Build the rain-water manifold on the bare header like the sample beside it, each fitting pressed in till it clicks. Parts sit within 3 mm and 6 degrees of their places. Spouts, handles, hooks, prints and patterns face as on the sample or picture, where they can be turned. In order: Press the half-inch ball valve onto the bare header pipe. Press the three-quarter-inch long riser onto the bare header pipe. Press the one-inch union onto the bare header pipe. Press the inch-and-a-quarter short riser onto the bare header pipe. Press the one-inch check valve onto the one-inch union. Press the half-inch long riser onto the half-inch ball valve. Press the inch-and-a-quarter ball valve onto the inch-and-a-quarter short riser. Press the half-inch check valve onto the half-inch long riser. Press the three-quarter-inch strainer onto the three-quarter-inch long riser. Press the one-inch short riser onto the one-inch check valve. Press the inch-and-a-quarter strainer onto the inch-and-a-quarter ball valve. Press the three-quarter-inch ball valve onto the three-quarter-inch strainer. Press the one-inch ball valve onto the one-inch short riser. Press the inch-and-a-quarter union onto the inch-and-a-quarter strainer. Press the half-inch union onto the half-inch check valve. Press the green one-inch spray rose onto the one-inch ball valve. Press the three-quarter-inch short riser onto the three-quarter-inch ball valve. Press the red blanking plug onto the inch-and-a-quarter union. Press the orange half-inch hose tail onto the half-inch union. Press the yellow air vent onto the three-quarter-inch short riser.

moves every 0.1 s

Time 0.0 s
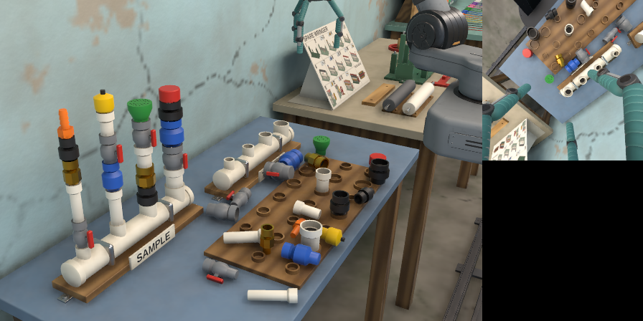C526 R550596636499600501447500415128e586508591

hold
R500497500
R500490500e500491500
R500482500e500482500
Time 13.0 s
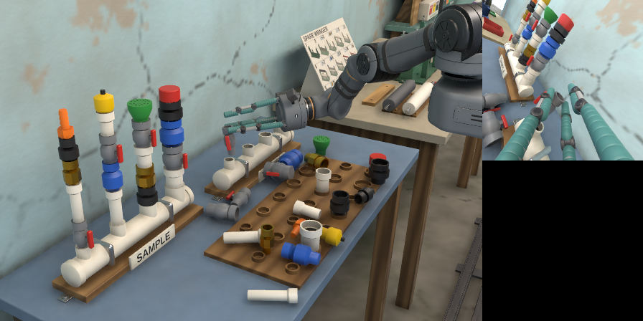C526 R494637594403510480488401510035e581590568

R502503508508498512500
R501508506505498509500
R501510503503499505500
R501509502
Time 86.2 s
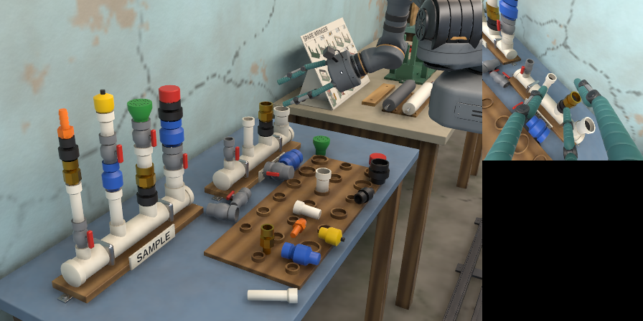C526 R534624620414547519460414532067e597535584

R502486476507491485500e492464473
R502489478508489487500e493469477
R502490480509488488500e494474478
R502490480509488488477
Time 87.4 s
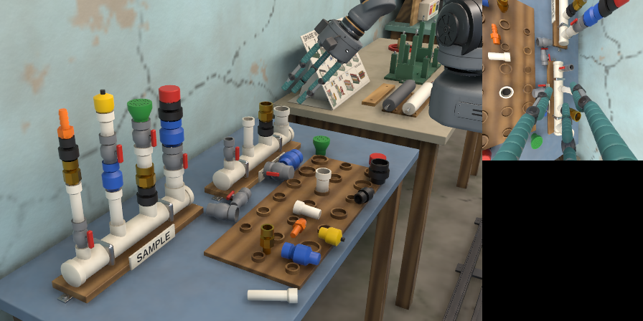C526 R536613593438578506424443468044e590506557

R501496483509485494500
R501496482508485494500
R501497482508485495500e499494485
R500498483508484495500e500495484
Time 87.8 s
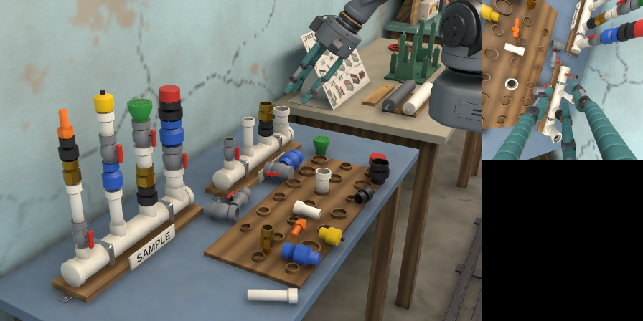C526 R536612585445583504430456444044e589502550

R501498483507484496500
R500498484507484496500
R500499483508483496500
R500499483508483497500
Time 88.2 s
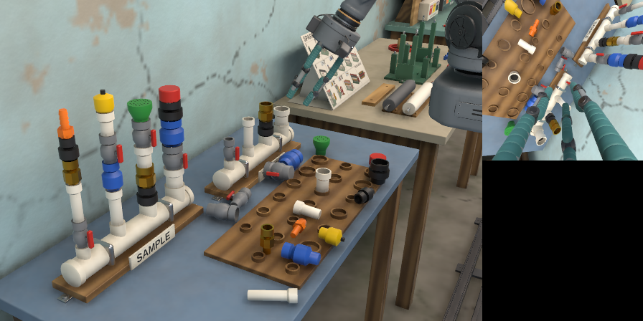C526 R536611578450587500444468424044e588500545

R501498483507484497500
R501498485506485497500
R500499491504491498500
hold
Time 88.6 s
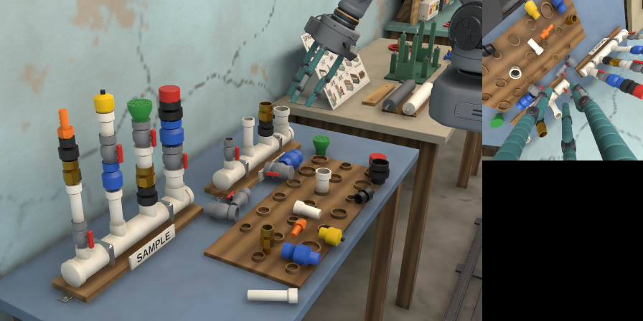C526 R536610572453589499460477411044e588499541

hold
R500500500
R500500499500499500500
R500500493503493499500
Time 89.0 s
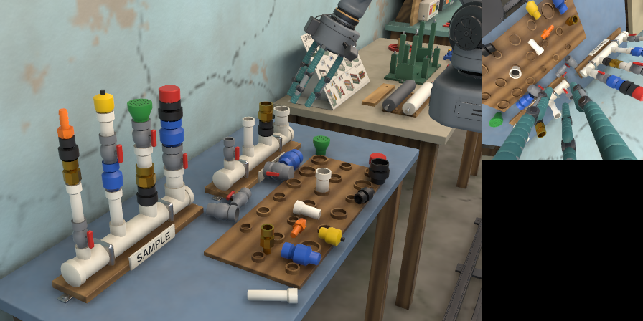C526 R536610571454589498461478410044e588499540

R500500486505486498500
R500500482506483497500
R500501483506483497500e500499489
R500501483506483498500
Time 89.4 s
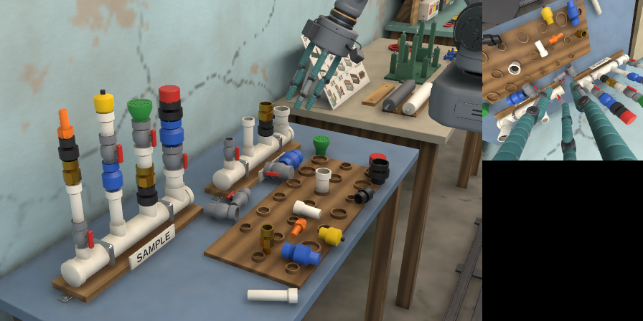C526 R535610564458591495484488402044e587498537

R501501483506482498500
R501501482506482498500
R499502482506483498500
R499502482506483498500
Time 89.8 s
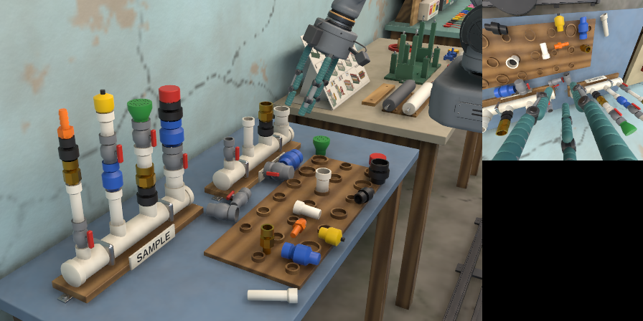C526 R535611556463593493511497401044e587497532

R500502481506483497500
R500503481505483497500
R500504480505483498500
R500504479505482498500
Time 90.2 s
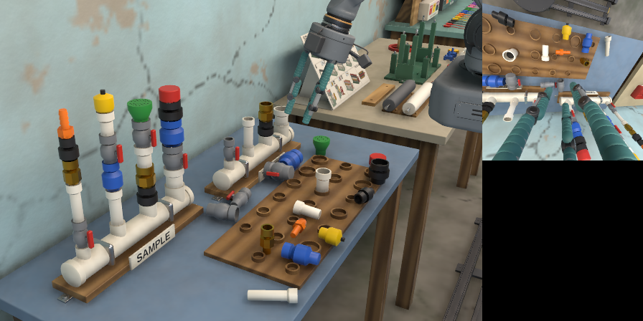C526 R535613548468595492536504407044e585497528

R500504479505482497500
R499505479504483497500
R499506478504483497500e490498491
R499507477504482497500
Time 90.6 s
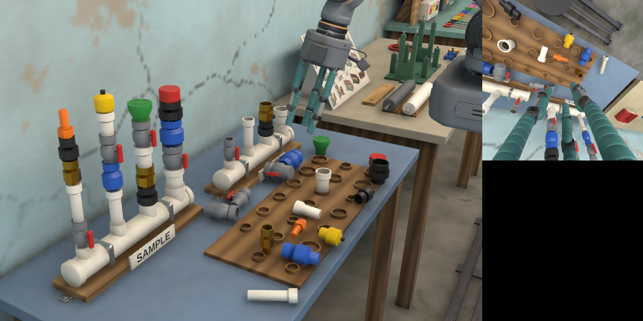C526 R534615538475596491560508420044e582497524

R499508476504482497500
R499509473504482496500
R500510471503483495500
R499513470502483495500
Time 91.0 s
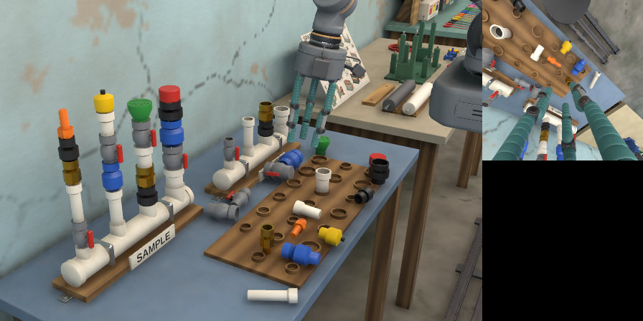C526 R534619526485598490579507440044e576498519

R497515469501483495500
R497517467500483494500
R497520465499483493500
R496524463498484494500
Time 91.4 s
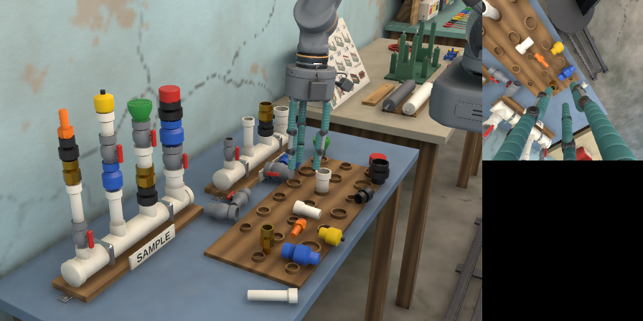C526 R532627512497599488592498462044e566503513

R496528461496485494500
R495531461495487495500
R494534462496489497500
R493538463496491499500
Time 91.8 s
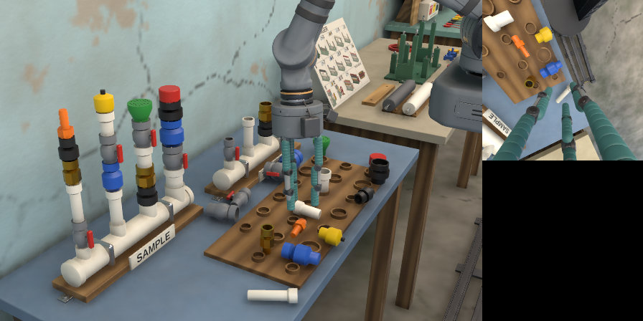C526 R529642495507598483598489481044e553516506

R493540466497493501500
R492541469497495503500
R491543471497496504500
R491542477497497504500
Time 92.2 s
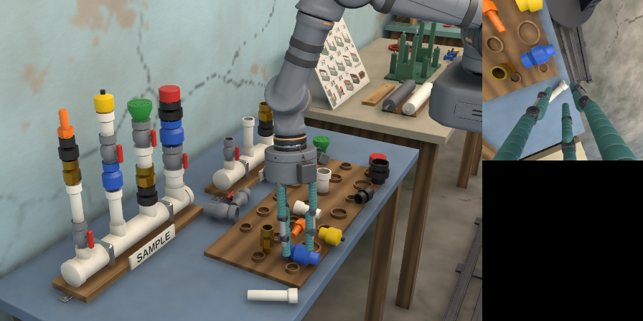C526 R525660482506598479599491489044e546532498

R493538481498498503500
R495527488
R497517494499500502500
R498507498
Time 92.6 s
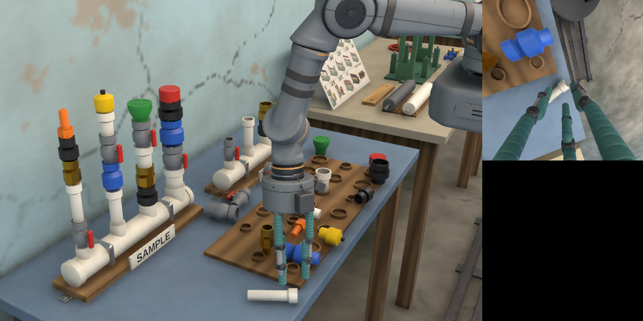C526 R524671477505597478599493491044e543544494

hold
hold
hold
R500504500
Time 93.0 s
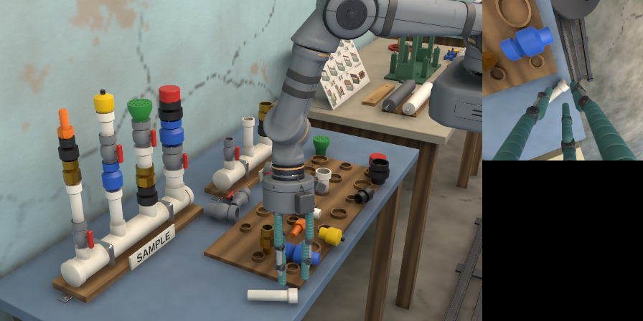C526 R523671477504597478599494491044e544544494

R500509499
R500515497
R500518497501499501500
R501518497
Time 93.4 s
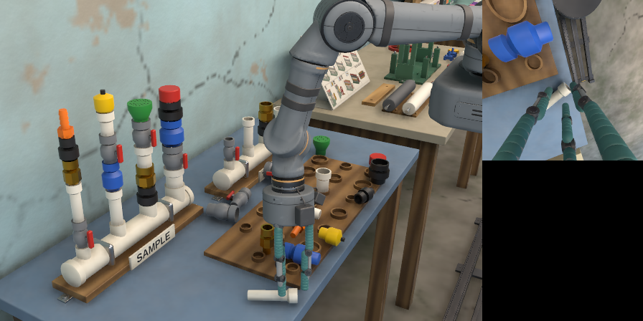C526 R524678476504598479599494492044e543550493

R501514497
R501509498
R499504499500500500460
R500502499500500500460
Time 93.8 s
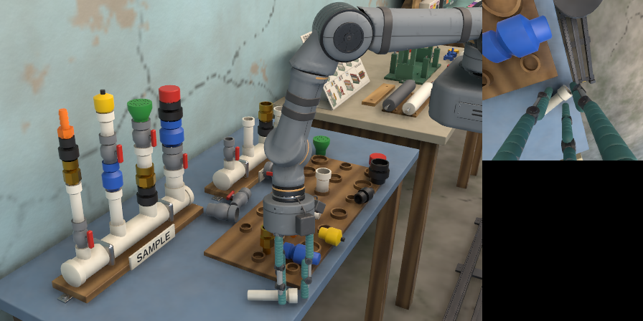C526 R523681476504598479600495492043e543554492

R500501499500500500460
R500501500500500500460
R500500500
hold
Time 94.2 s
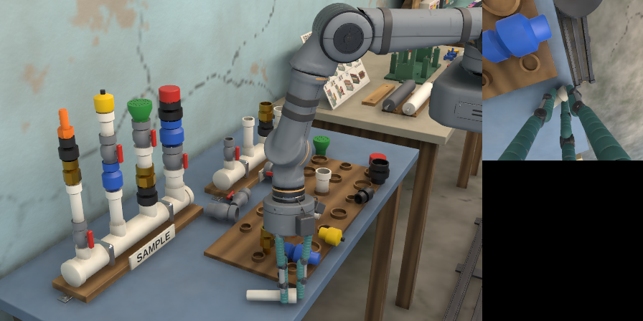C526 R524681475503598479600495492026e543554492

hold
hold
hold
R500496500
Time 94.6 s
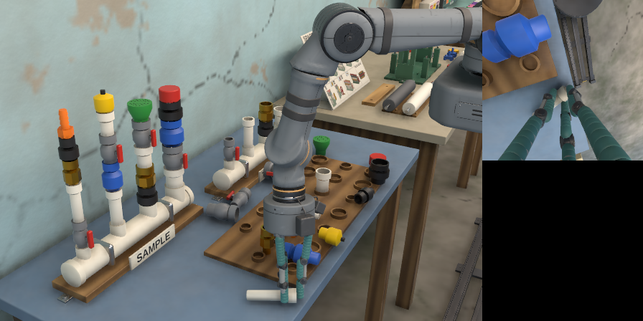C526 R524681475503598479600495492025e543554492

R500491500
R500480500e506483500
R501472500
R501473500
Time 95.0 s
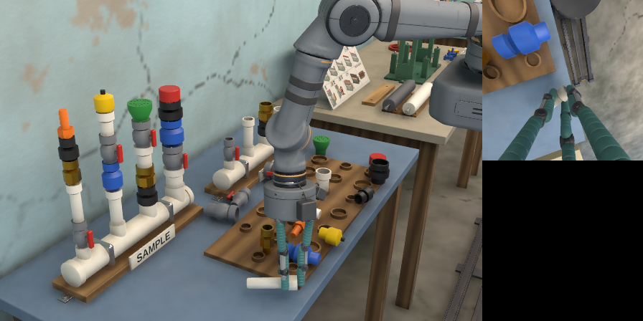C526 R524672475503598479600495492025e545547492

R500479500
R499489500
hold
hold
